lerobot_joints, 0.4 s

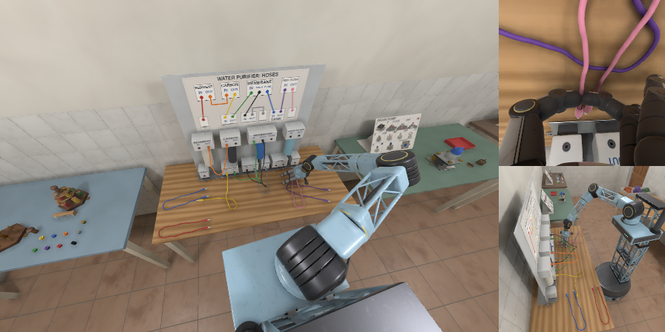R joints 72 85 48 95 -94 31 -58, 654 -380 821, 28 4 -96, 12 99 8, 0, tips 0 -11 156, 30 109 169, 0 8 159, -30 101 174. Torso joints 740. Base. Head -16 50. Camera 14 182 1888, 62 -18 -77, -28 -96 0
{"j1.pos": 72.4, "j2.pos": 84.7, "j3.pos": 47.6, "j4.pos": 95.2, "j5.pos": -93.9, "j6.pos": 31.5, "j7.pos": -57.9, "grip.pos": 0, "thumb_x.pos": 0.0, "thumb_y.pos": -11.1, "thumb_z.pos": 156.4, "index_x.pos": 30.3, "index_y.pos": 109.5, "index_z.pos": 169.3, "middle_x.pos": 0.0, "middle_y.pos": 8.0, "middle_z.pos": 159.2, "ring_x.pos": -30.3, "ring_y.pos": 101.1, "ring_z.pos": 173.7, "t1.pos": 740.5, "forward.pos": 0.0, "left.pos": 0.0, "turn_left.pos": 0.0, "pan.pos": -16.0, "tilt.pos": 50.0}

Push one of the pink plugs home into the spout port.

{"j1.pos": 74.1, "j2.pos": 83.3, "j3.pos": 47.7, "j4.pos": 94.6, "j5.pos": -94.4, "j6.pos": 32.2, "j7.pos": -50.3, "grip.pos": 0, "thumb_x.pos": 0.0, "thumb_y.pos": -4.1, "thumb_z.pos": 153.5, "index_x.pos": 30.3, "index_y.pos": 104.9, "index_z.pos": 171.7, "middle_x.pos": 0.0, "middle_y.pos": -5.0, "middle_z.pos": 152.4, "ring_x.pos": -30.3, "ring_y.pos": 93.8, "ring_z.pos": 176.8, "t1.pos": 740.4, "forward.pos": 0.2, "left.pos": 0.0, "turn_left.pos": 0.0, "pan.pos": -15.9, "tilt.pos": 50.0}
